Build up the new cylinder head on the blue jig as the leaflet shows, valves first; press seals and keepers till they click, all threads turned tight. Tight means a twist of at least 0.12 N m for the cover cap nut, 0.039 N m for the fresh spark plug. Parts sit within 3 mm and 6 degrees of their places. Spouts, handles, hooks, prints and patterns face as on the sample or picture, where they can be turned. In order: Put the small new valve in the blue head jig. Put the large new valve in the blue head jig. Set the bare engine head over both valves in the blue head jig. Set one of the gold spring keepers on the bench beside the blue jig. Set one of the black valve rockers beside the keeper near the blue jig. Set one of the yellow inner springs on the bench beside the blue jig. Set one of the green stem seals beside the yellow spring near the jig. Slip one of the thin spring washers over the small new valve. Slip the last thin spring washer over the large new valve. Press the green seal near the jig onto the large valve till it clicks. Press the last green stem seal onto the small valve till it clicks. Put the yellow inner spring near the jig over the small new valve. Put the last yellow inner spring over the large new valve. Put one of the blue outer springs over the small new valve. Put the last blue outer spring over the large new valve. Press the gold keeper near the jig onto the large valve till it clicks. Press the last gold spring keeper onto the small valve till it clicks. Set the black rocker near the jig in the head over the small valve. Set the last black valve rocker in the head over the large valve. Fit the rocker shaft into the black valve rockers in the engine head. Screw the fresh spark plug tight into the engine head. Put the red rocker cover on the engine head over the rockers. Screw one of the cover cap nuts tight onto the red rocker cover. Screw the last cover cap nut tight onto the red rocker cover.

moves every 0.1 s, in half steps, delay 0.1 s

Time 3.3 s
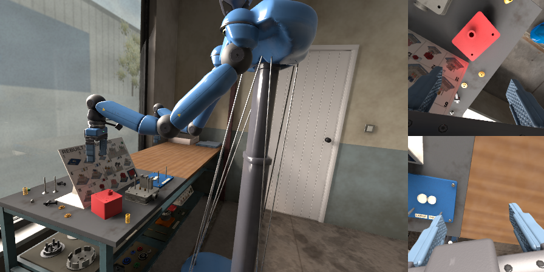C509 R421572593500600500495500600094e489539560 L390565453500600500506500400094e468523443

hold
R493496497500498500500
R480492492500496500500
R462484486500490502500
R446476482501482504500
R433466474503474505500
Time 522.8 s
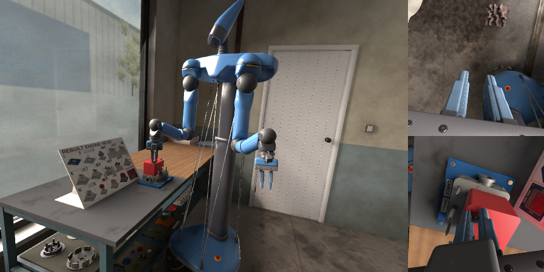C509 R430594539500600500400500492012e475556602 L577586454505598483408511539024e558556537

R500500500500604500500
R500500500500604500500
R498500500500606500500
R498500500500606500500
R498500500500606500500
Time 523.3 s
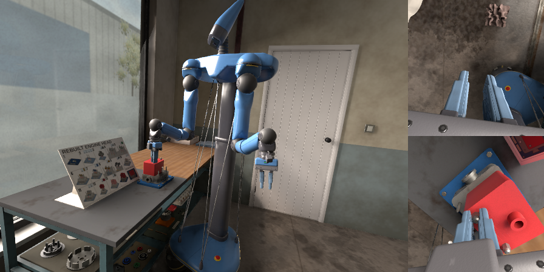C509 R430594539500600500439500579012e475556602 L577586454505598483408511539024e558556537

R498500500498606500500
R498500500498606500500
R498498500500606500500
R498498500500606500500
R498498500500606500500
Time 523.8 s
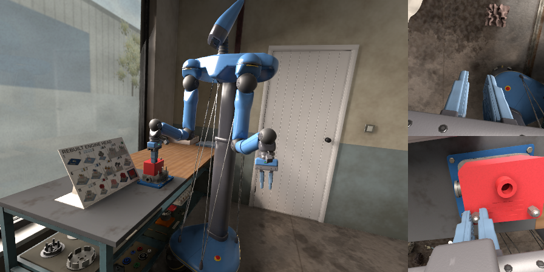C509 R430594539500600500534500594012e475556602 L577586454505598483408511539024e558556537

R498498502500606500500
R498498502500606500500
R498498502500606500500
R498498502500606500500
R500498502500606500500
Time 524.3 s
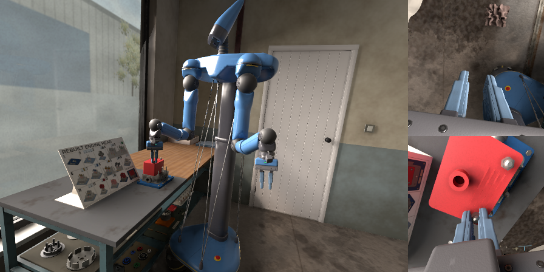C509 R430594539500600500598500522012e475556602 L577586454505598483408511539024e558556537

R500498502500594500500
R500498502500572500500
R500498502500546500500
R500498502500520500500
hold
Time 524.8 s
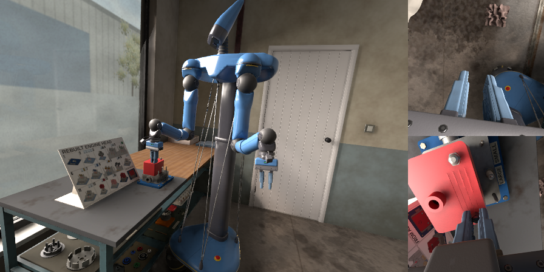C509 R430594539500600500590500457012e475556602 L577586454505598483408511539024e558556537

hold
R500498502500500500507
hold
hold
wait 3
R500500500500496500500
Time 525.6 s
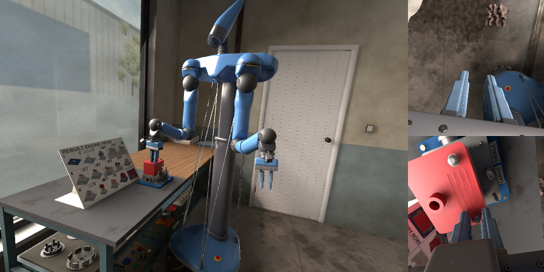C509 R430594539500600500590500456019e475556602 L577586454505598483408511539024e558556537

R500500500500484500500
R500500500500468500500
R500500500500452500500
R500500500500438500500
R500500500500418500500
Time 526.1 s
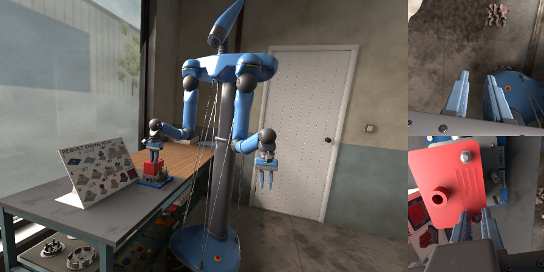C509 R430594539500600500597500478019e475556602 L577586454505598483408511539024e558556537

R500498500500400500500
R500498500500394500500
R500500500500392500500
R500500500500392500500
R500500500500392500500
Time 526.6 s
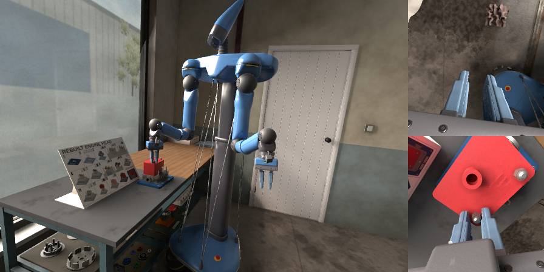C509 R430594539500600500578500563019e475556602 L577586454505598483408511539024e558556537

R500500500500392500500
R500500500500390500500
R500498500500390500500
R500498500500392500500
R500500500500392500500
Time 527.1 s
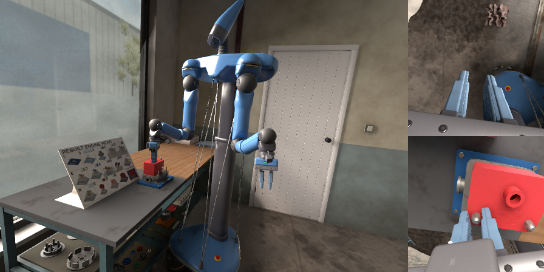C509 R430594539500600500486500599019e475556602 L577586454505598483408511539024e558556537

R500500500500394500500
R500500500500410500500
R500500500500430500500
R500500500500456500500
R500498500500478500500
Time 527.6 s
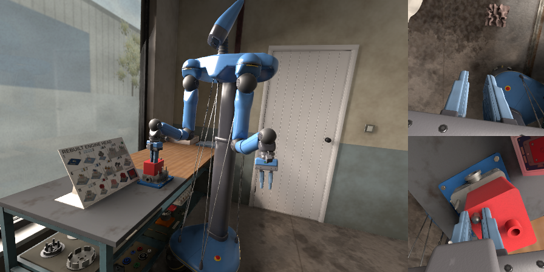C509 R430594539500600500415500552019e475556602 L577586454505598483408511539024e558556537

hold
hold
R500500500500500500490
hold
hold
hold
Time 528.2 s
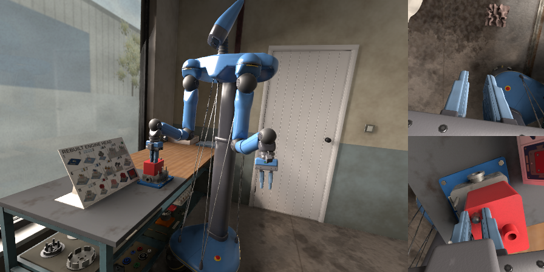C509 R430594539500600500410500543019e475556602 L577586454505598483408511539024e558556537

hold
R500500502
R500500502500502500500
R500500502500516500500
R500500502500530500500
R500500502500544500500
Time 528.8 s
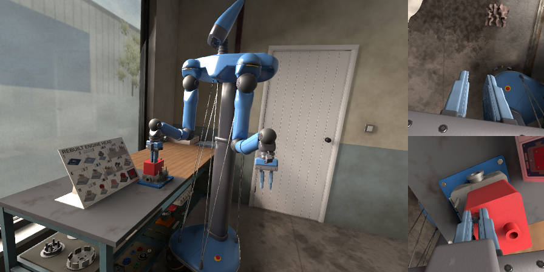C509 R430594539501600500414501551012e475556602 L577586454505598483408511539024e558556537

R500500502500552500500
R500500502500544500500
R500500502500532500500
R500500502500518500500
hold
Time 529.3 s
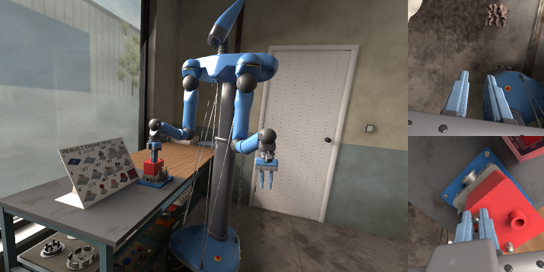C509 R430594539500600500438501579012e475556602 L577586454505598483408511539024e558556537

hold
R500500502500524500500
R500500502500552500500
R500500502500576500500
R500500500500588500500
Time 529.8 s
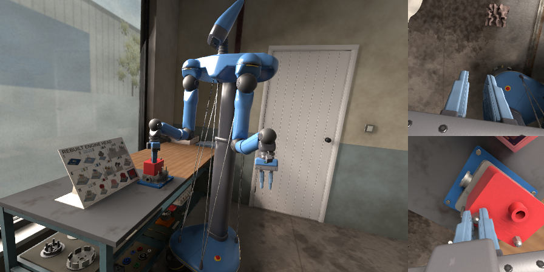C509 R430594539500600500462500592012e475556602 L577586454505598483408511539024e558556537

R500500500500576500500
R500500500500554500500
R500500500500530500500
hold
hold
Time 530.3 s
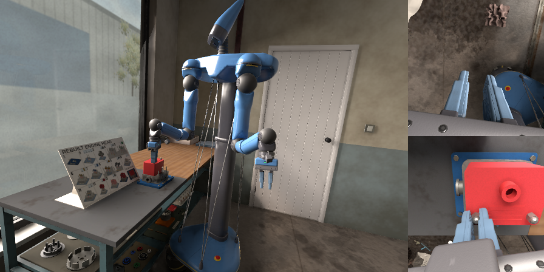C509 R430594539500600500513500599012e475556602 L577586454505598483408511539024e558556537

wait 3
R500502500
hold
hold
R500502500500526500500
R500502500500552500500
R500502500500576500500
R500502500500588500500
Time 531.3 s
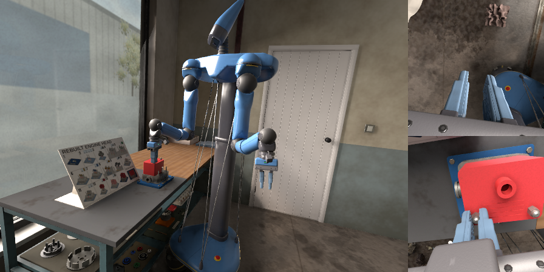C509 R430594539500600500531500595012e475556602 L577586454505598483408511539024e558556537

R500502500500578500500
R500502500500558500500
R500502500500532500500
hold
hold
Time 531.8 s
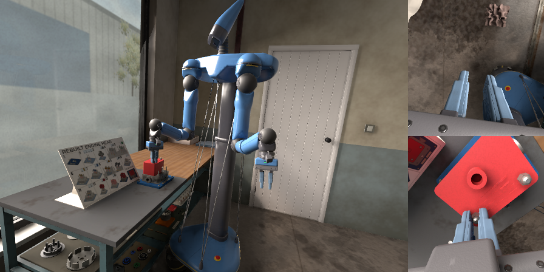C509 R430594539500600500579500562012e475556602 L577586454505598483408511539024e558556537

R500502498500524500500
R500502498500552500500
R500502500500576500500
R500502500500588500500
R500502500500578500500
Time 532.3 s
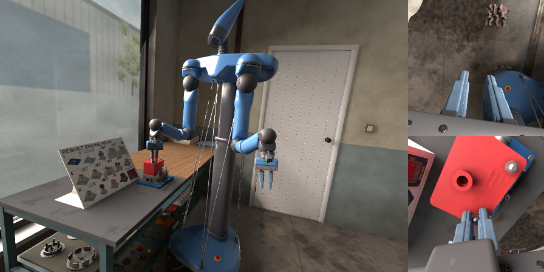C509 R430594539500600500595500531012e475556602 L577586454505598483408511539024e558556537

R500502500498558500500
R500500500498532500500
hold
hold
R500500500500500500510
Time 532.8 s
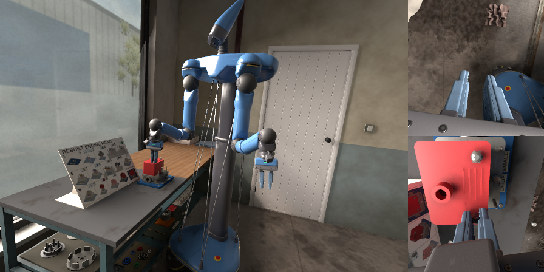C509 R430594539500600500599500487012e475556602 L577586454505598483408511539024e558556537

R500500500500500500507
hold
hold
R500500500500498500500
R500500500500484500500
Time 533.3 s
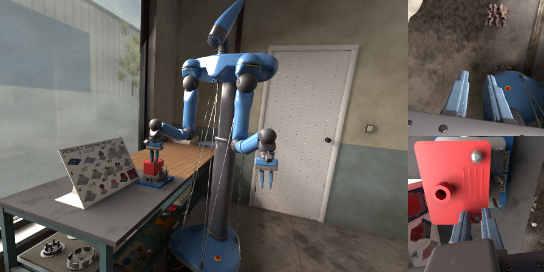C509 R430594539500600500599500487019e475556602 L577586454505598483408511539024e558556537

R500500500500468500500
R500500500500452500500
R500500500500438500500
R500500500500418500500
R500500500500402500500
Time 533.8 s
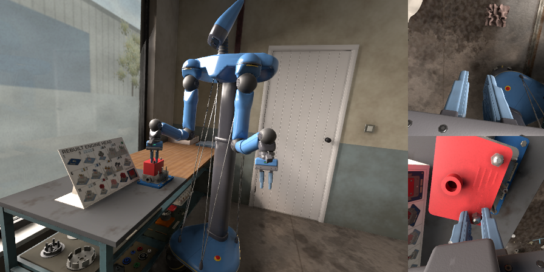C509 R430595539500600500597500522019e475556602 L577586454505598483408511539024e558556537

R500498500500394500500
R500498500500392500500
R500500500500390500500
R500500500500390500500
R500500500500392500500
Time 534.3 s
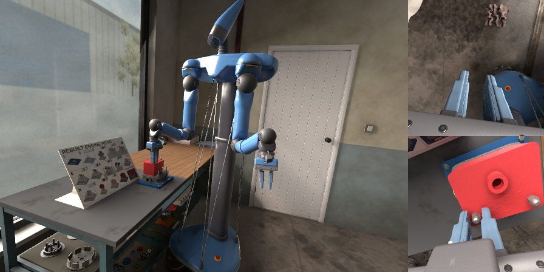C509 R430594539500600500535500594019e475556602 L577586454505598483408511539024e558556537

R500500500500392500500
R500500500500392502500
R500498500500392502500
R500498500500392500500
R500500500500394500500
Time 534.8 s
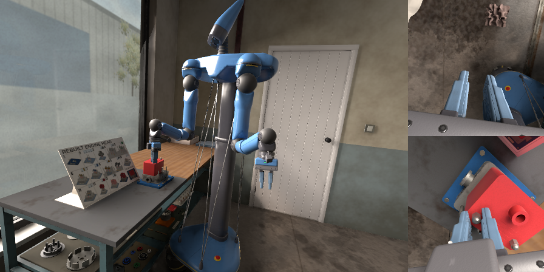C509 R430594539500600500439500579019e475556602 L577586454505598483408511539024e558556537

R500500500500408500500
R500500502502430500500
R500500500502456500500
R500500500500478500500
hold
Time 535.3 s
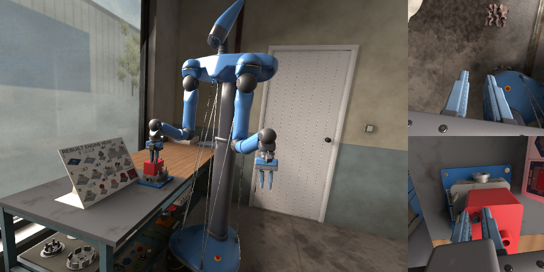C509 R430595539500600500401500516019e475556602 L577586454505598483408511539024e558556537

hold
hold
R500500500500500500490
hold
hold
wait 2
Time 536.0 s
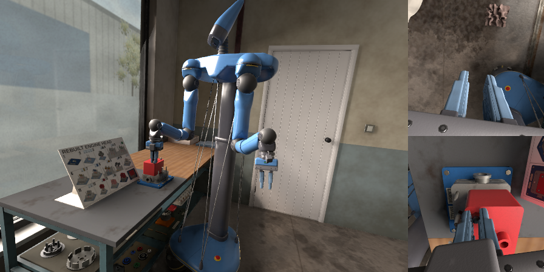C509 R430595539501600500401501513012e475556602 L577586454505598483408511539024e558556537

hold
R500498500500514500500
R500498500500538500500
R500498500500562500500
R500498500500582500500
R500498500500584500500
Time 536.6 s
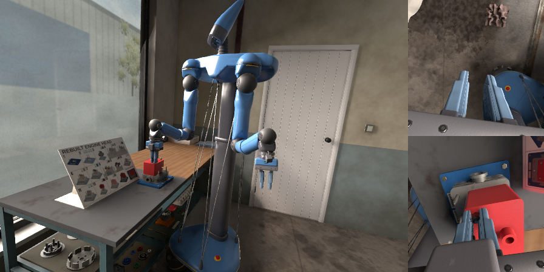C509 R430595539501600500408501538012e475556602 L577586454505598483408511539024e558556537

R500498500500568500500
R500498500500544500500
hold
hold
hold
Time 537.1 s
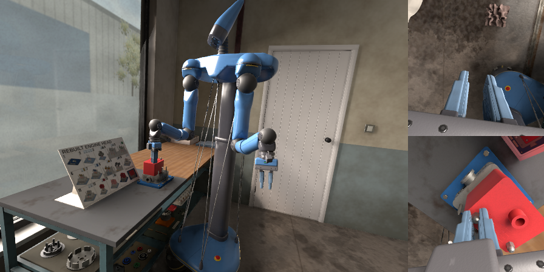C509 R430595539500600500439500579012e475556602 L577586454505598483408511539024e558556537

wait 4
R500496500500526500500
R500496500500554500500
R500496500500576500500
R500496500500588500500
R500496500500578500500
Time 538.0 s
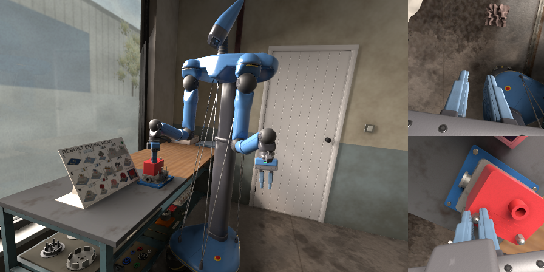C509 R430595539501600500469500595012e475556602 L577586454505598483408511539024e558556537

R500498500500558500500
R500498500500532500500
R500498500500510500495
hold
hold
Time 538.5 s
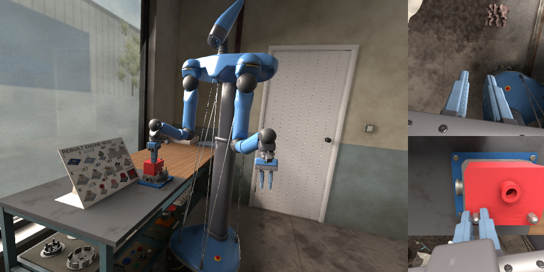C509 R430595539500600500512500599013e475556602 L577586454505598483408511539024e558556537

hold
hold
hold
R500498500500502500510
R500498500500502500508
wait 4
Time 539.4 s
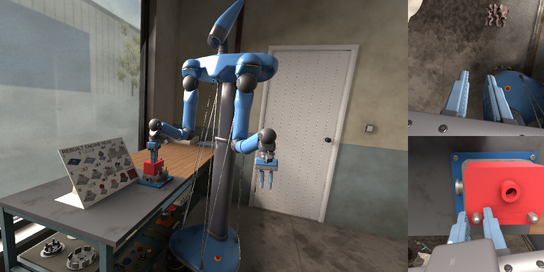C509 R430594539500600500513500599023e475556602 L577586454505598483408511539024e558556537

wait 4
R502500502
hold
R500500500
hold
hold
R500484500496500504500
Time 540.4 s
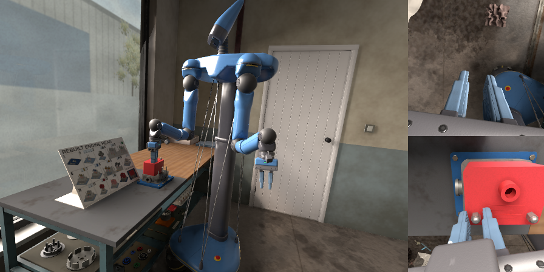C509 R430594539501600500513500599021e475556602 L577586454505598483408511539024e558556537

R498466496489500507540
R494456475485500511540
R486454451483500511540
R476466422483498511540
R467482399483498509540
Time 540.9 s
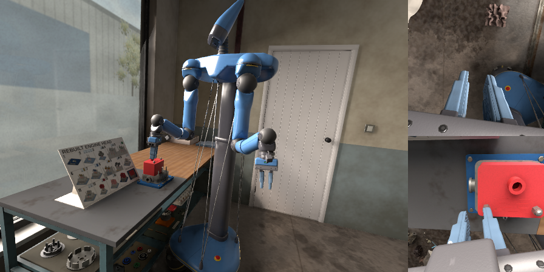C509 R428586534493599490513511599029e474556601 L577586454505598483408511539024e558556537

R465492395488500505500
R469496403492500503500
R474496420494500502500
R480498438
R487498457
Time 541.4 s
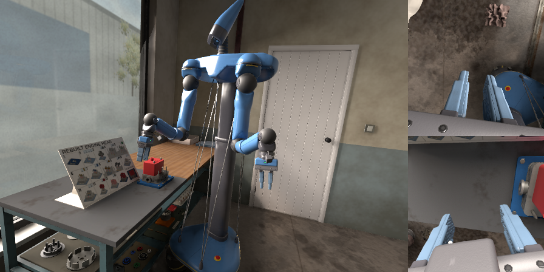C509 R420583508489597480511521597069e465554584 L577586454505598483408511539024e558556537

R492498471498500502500
hold
R498500496
R500500500
hold
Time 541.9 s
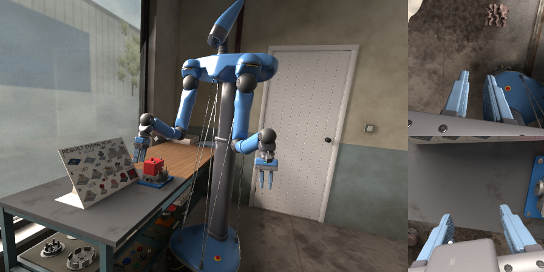C509 R418583501488597479511522597069e462552579 L577586454505598483408511539024e558556537

hold
hold
hold
hold
hold
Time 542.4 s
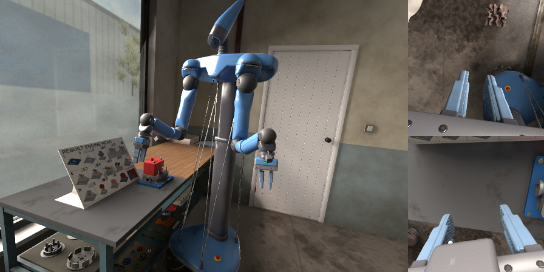C509 R418583501488597479511522597069e462552579 L577586454505598483408511539024e558556537

hold
hold
hold
hold
hold
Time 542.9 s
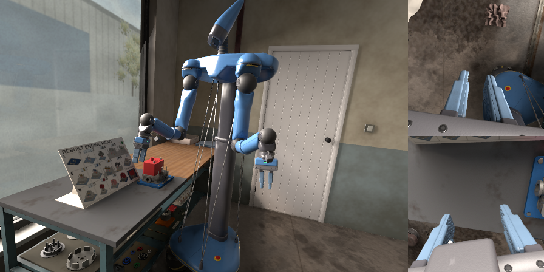C509 R418583501488597479511522597069e462552579 L577586454505598483408511539024e558556537

done
